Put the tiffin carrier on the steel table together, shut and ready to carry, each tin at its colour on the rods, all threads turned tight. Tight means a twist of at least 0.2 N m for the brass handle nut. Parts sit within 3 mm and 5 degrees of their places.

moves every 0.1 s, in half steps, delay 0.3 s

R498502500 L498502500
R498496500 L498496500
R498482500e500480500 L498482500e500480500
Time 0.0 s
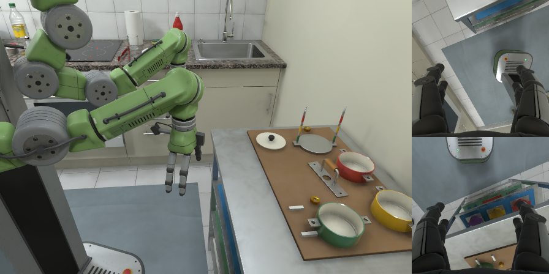C534 R490624393500600500525500597126t518426647i518574647m482574647r482426647e421578363 L477625489500600500475500403126t518574647i518426647m482426647r482574647e417590449

R498464498e500464500 L498466498e500464500
R498452498e500454500 L498452498e502456500
R498454500e502454500 L498452498e502456500
R498458500e500456500 L498456500e502456500
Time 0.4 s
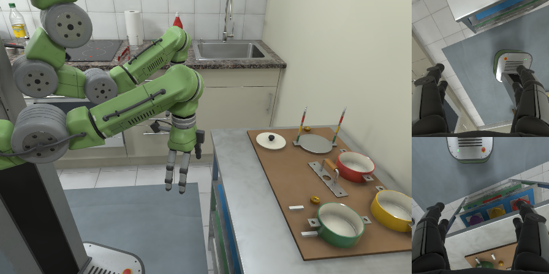C534 R490622393500600500525500597126t518426647i518574647m482574647r482426647e421576363 L477622489500600500475500403126t518574647i518426647m482426647r482574647e417588449

R498460500e500456500 L498460500e500456500
R498464500e500460500 L498464500e498456500
R498478500e500470500 L498478500e498470498
hold
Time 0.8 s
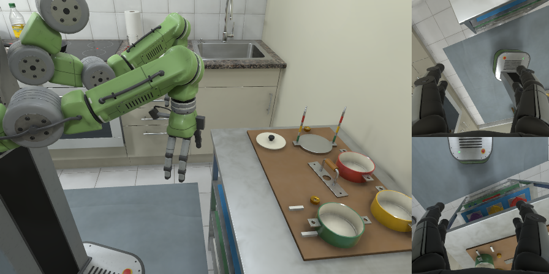C534 R490610393500600500525500597126t518426647i518574647m482574647r482426647e421564363 L477610489500600500475500403126t518574647i518426647m482426647r482574647e418576449

hold
hold
hold
hold
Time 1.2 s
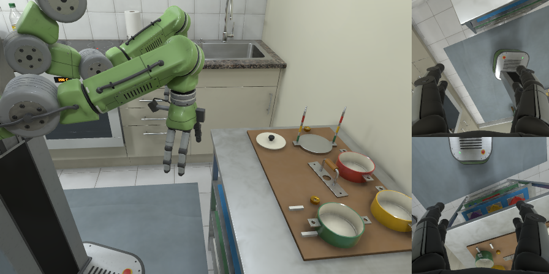C534 R490608393500600500525500597126t518426647i518574647m482574647r482426647e421561363 L477608489500600500475500403126t518574647i518426647m482426647r482574647e417573449

B501500502
B503500507
B507500515
B511500524
B514500533
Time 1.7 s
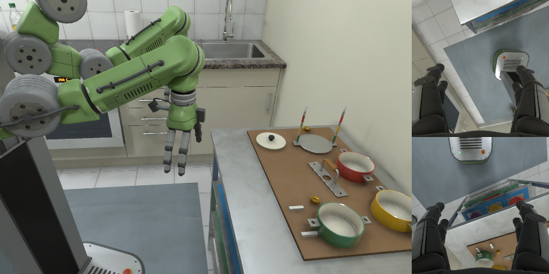C534 R490607393500600500525500597126t518426647i518574647m482574647r482426647e421561363 L477608489500600500475500403126t518574647i518426647m482426647r482574647e417573449

B517500540
B520501547
B523501554
R500502500 L500502500 B526501561
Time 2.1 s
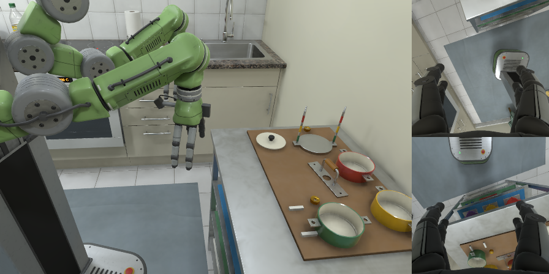C534 R494607399500600500519500598126t518426647i518574647m482574647r482426647e427561365 L475607495500600500481500402126t518574647i518426647m482426647r482574647e418573450

B529501566
B531502571
B532502575
B534502579
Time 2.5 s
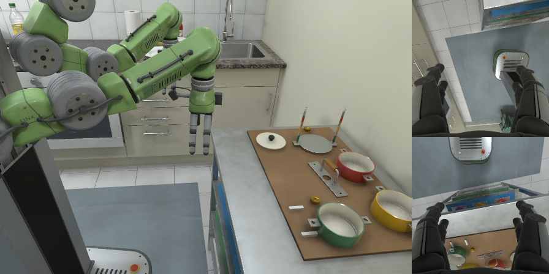C534 R503607419500600500501500600126t518426647i518574647m482574647r482426647e446561374 L467607509500600500499500400126t518574647i518426647m482426647r482574647e419573456

B535502582
B536502583
B536502584
B536502584
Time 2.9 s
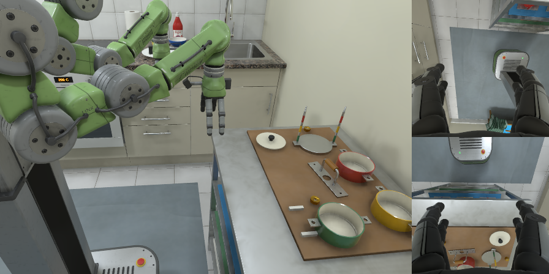C534 R509607441500600500481500598126t518426647i518574647m482574647r482426647e459561385 L456608523500600500519500402126t518574647i518426647m482426647r482574647e419573461

B536503585
B535503583
B534502580
B533501576
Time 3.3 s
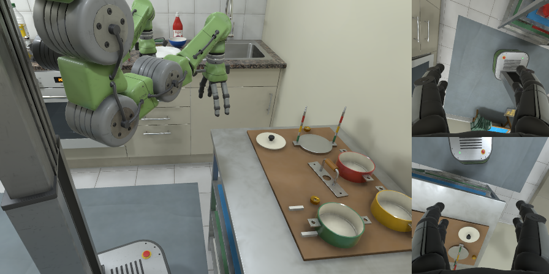C534 R509608475500600500454500589126t518426647i518574647m482574647r482426647e479561409 L435608538500600500546500411126t518574647i518426647m482426647r482574647e417573469

B532501573
B529502568
B526502562
B524501556
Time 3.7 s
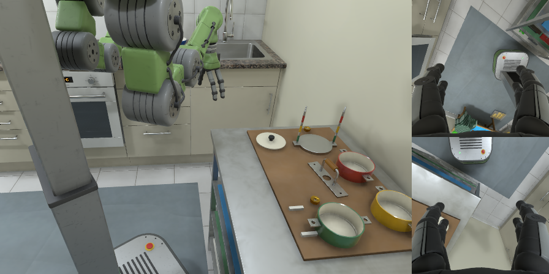C534 R503608499500600500437500578126t518426647i518574647m482574647r482426647e486561425 L418608545500600500563500422126t518574647i518426647m482426647r482574647e415573473

B522500550
B518500543
B515501535
B512500527
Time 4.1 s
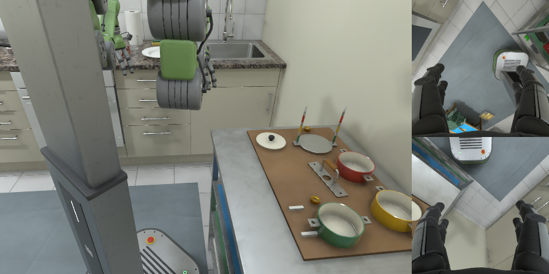C534 R492608521500600500422500563126t518426647i518574647m482574647r482426647e491561447 L399608549500600500578500437126t518574647i518426647m482426647r482574647e411573478

B508500519
B504500511
hold
hold
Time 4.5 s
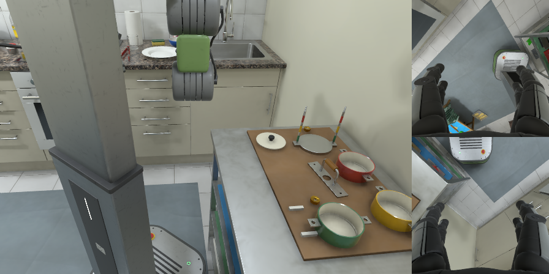C534 R486608531500600500417500555126t518426647i518574647m482574647r482426647e492561456 L391608549500600500583500445126t518574647i518426647m482426647r482574647e409573480

hold
hold
hold
R517504488 L500502502
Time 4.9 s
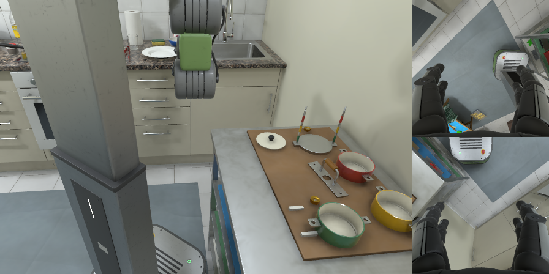C534 R485607531500600500416500554126t518426647i518574647m482574647r482426647e492561456 L389608549500600500584500446126t518574647i518426647m482426647r482574647e409573480

R539504471e514518475 L498502502
R565508454500502500500e524532462 L497500506e500498504
R586510442e528538452 L497498510e497498514
R599510433500504500500e529536446 L497498514e497498510
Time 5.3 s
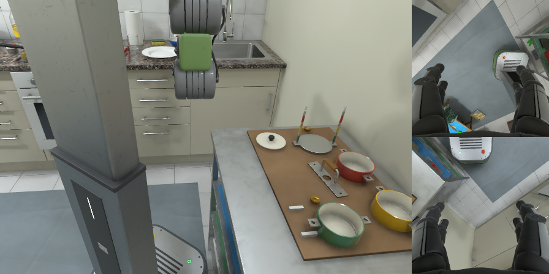C534 R486608531500600500416500554126t518426647i518574647m482574647r482426647e492561455 L389608549500600500584500446126t518574647i518426647m482426647r482574647e409573480

R603512429 L496502518e494502518
R605512429 L494502520
R605514429498502500500 L494502518
R605512429498504498500 L495500516
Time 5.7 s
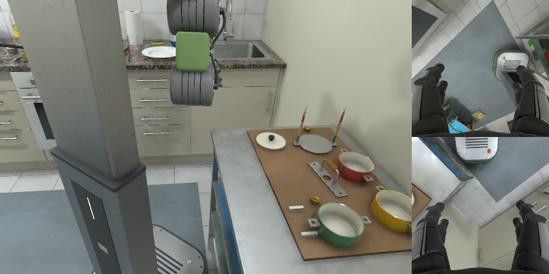C534 R506609518500600501417499556126t518426647i518574647m482574647r482426647e499570442 L388607552500600500584500446126t518574647i518426647m482426647r482574647e408572484

R605512427498504498500 L495500514
R605512427 L497502508
R607514430498502500500 L498502504
R607514430498504498500
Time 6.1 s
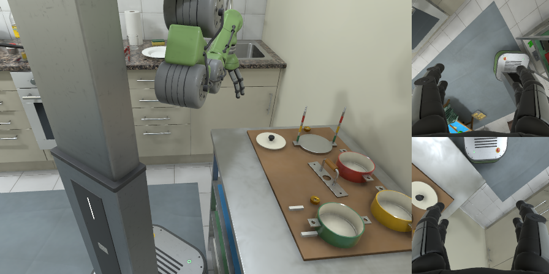C534 R528611503500600501418499557126t518426647i518574647m482574647r482426647e503571432 L387607556500600500584500446126t518574647i518426647m482426647r482574647e407572487

R605512429498504498500
R605512427
R605512425498502498500
R598512419 L500502500
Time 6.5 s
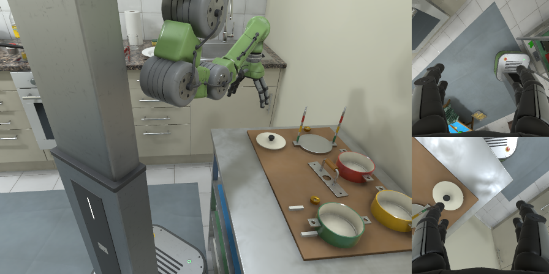C534 R547613490499600501419499559126t518426647i518574647m482574647r482426647e505572428 L387608557500600500584500446126t518574647i518426647m482426647r482574647e407572488

R592512412500504498500
R581514403
R574514396
R560516389
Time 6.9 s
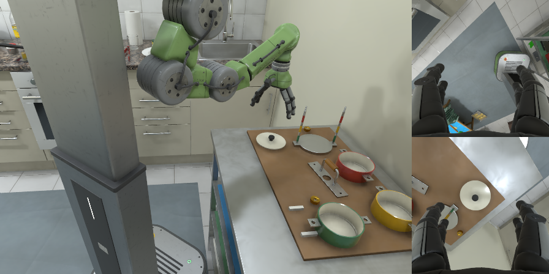C534 R571616471499600500420499560126t518426647i518574647m482574647r482426647e512572426 L387608557500600500584500446126t518574647i518426647m482426647r482574647e407572488

R549514384498502498500
R537514379
R527514376
R516514373
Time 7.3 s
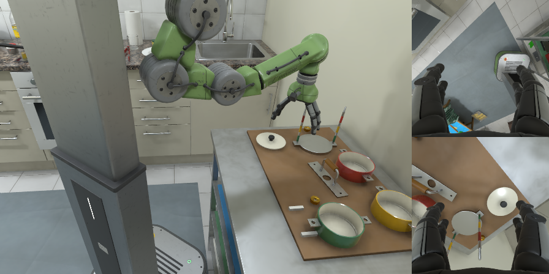C534 R585618449500600501421499561126t518426647i518574647m482574647r482426647e515572421 L387608557500600500584500446126t518574647i518426647m482426647r482574647e407572488

R510514372
R508514372
R506516372
R506516372
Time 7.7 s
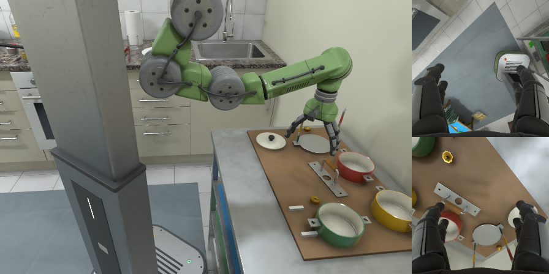C534 R590621426500600501421499562126t518426647i518574647m482574647r482426647e515572417 L387608557500600500584500446126t518574647i518426647m482426647r482574647e407572488

R508514374
R508512374
R507514376
R506512388
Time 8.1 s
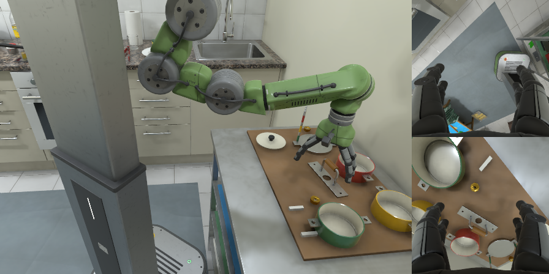C534 R591624396500600501421499562126t518426647i518574647m482574647r482426647e517573409 L387608557500600500584500446126t518574647i518426647m482426647r482574647e407572488

R504512410
R502520440
R501526468
R501524488
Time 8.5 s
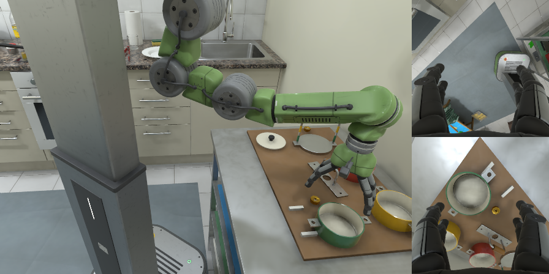C534 R592626374500600501421499562126t518426647i518574647m482574647r482426647e522572403 L387608557500600500584500446126t518574647i518426647m482426647r482574647e407572488

R500516496
R500510498
hold
hold
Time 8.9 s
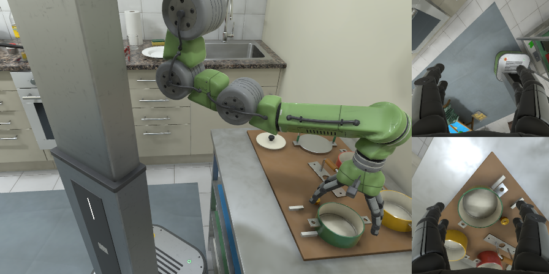C534 R593630366500600501421500562126t518426647i518574647m482574647r482426647e524573400 L387608557500600500584500446126t518574647i518426647m482426647r482574647e407572488

hold
hold
hold
hold
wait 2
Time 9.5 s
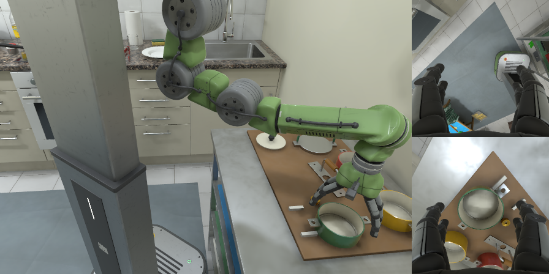C534 R593631366500600500421500562126t518426647i518574647m482574647r482426647e524574400 L387608557500600500584500446126t518574647i518426647m482426647r482574647e407573488

R498502500
L498504500
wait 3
R505518509
R511536515500502500500
R511548515
R507552511500502500500
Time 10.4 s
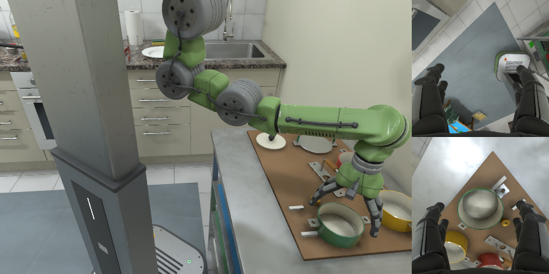C534 R593631366500600500421500562126t518426647i518574647m482574647r482426647e524574400 L387608557500600500584500446126t518574647i518426647m482426647r482574647e407573488

R502550504
R500542500
R500528498
R498518500
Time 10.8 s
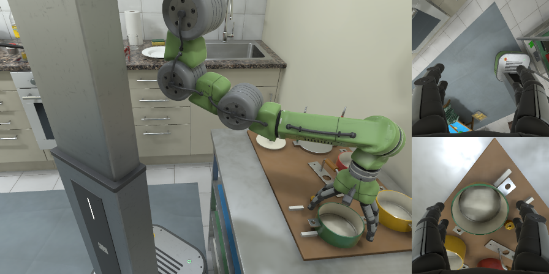C534 R595641369499600500422499563126t518426647i518574647m482574647r482426647e525579401 L387608557500600500584500446126t518574647i518426647m482426647r482574647e407573488

R498510500
hold
hold
Rt500503500i500497500m500497500r500503500
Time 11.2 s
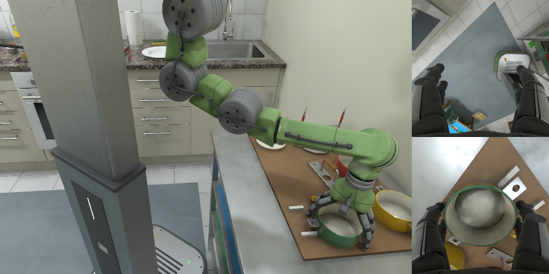C534 R595647369500600500422500563126t518426647i518574647m482574647r482426647e525580401 L387608557500600500584500446126t518574647i518426647m482426647r482574647e407573488

Rt500508500i500492500m500492500r500508500
Rt500512500i500488500m500488500r500512500
Rt500511500i500490500m500490500r500510500
Rt500505501i500490502m500490502r500510502
Rt500516503i500474503m500473503r500527503
Rt500529502i500455499m500454499r500546499
